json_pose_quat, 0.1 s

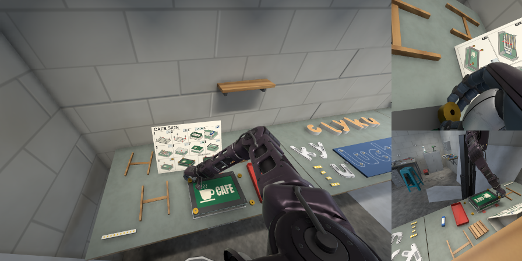R 474 -191 898, 0 -1 -100, 86 51 0, 19, tips 11 24 105, 20 56 105, 5 54 105, -8 35 47, -18 35 42. Base. Head -28 42. Camera 125 -44 1607, 66 -34 -67, -47 -89 0
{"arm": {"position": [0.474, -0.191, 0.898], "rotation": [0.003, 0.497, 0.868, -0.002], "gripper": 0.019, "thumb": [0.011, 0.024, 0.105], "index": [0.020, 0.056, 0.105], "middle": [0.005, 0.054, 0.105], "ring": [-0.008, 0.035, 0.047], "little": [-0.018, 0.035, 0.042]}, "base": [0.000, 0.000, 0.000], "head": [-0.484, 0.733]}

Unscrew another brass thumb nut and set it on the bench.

{"arm": {"position": [0.474, -0.188, 0.898], "rotation": [-0.002, 0.273, 0.962, 0.000], "gripper": 0.003, "thumb": [0.013, 0.039, 0.100], "index": [0.019, 0.051, 0.104], "middle": [0.005, 0.046, 0.102], "ring": [-0.008, 0.036, 0.047], "little": [-0.018, 0.034, 0.043]}}
